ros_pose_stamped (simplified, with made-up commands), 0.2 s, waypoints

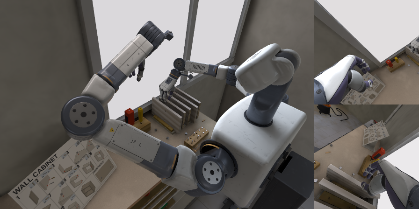R 618 -233 220, 0 0 -100, 2 100 0, 17, tips 16 33 123, 24 65 125, 6 65 125, -10 40 65, -22 39 58. L 503 99 577, 0 0 -100, -100 0 0, 26, tips 15 -26 124, 24 -67 125, 6 -68 125, -10 -40 66, -21 -39 60. Base. Camera -71 545 1031, 54 -55 -64, -69 -73 4
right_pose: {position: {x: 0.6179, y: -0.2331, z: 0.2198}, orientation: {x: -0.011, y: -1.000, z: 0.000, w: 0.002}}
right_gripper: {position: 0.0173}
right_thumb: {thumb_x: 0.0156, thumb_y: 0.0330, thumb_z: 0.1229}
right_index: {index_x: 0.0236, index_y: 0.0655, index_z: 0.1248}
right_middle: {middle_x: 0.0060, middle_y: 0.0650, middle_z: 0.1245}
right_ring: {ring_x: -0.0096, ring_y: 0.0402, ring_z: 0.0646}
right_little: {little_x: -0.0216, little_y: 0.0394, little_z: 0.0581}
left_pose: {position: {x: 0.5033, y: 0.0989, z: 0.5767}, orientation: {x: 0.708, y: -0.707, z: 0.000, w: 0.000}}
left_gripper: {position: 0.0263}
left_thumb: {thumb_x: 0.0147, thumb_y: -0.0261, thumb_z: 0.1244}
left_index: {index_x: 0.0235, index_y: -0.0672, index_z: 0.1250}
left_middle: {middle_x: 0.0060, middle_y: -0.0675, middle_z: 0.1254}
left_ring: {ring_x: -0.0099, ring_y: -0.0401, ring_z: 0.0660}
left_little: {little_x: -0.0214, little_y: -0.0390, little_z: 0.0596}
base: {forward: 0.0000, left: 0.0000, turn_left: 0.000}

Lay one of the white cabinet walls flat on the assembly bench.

right_pose: {position: {x: 0.6182, y: -0.2331, z: 0.2001}, orientation: {x: -0.011, y: -1.000, z: 0.000, w: -0.002}}
right_gripper: {position: 0.0231}
right_thumb: {thumb_x: 0.0151, thumb_y: 0.0268, thumb_z: 0.1248}
right_index: {index_x: 0.0236, index_y: 0.0663, index_z: 0.1258}
right_middle: {middle_x: 0.0060, middle_y: 0.0667, middle_z: 0.1256}
right_ring: {ring_x: -0.0096, ring_y: 0.0402, ring_z: 0.0661}
right_little: {little_x: -0.0210, little_y: 0.0393, little_z: 0.0595}
left_pose: {position: {x: 0.5029, y: 0.0989, z: 0.5764}, orientation: {x: 0.708, y: -0.707, z: 0.000, w: 0.000}}
left_gripper: {position: 0.0264}
left_thumb: {thumb_x: 0.0150, thumb_y: -0.0263, thumb_z: 0.1241}
left_index: {index_x: 0.0236, index_y: -0.0674, index_z: 0.1251}
left_middle: {middle_x: 0.0068, middle_y: -0.0678, middle_z: 0.1248}
left_ring: {ring_x: -0.0102, ring_y: -0.0402, ring_z: 0.0658}
left_little: {little_x: -0.0208, little_y: -0.0391, little_z: 0.0593}
base: {forward: 0.0000, left: -0.0005, turn_left: 0.000}
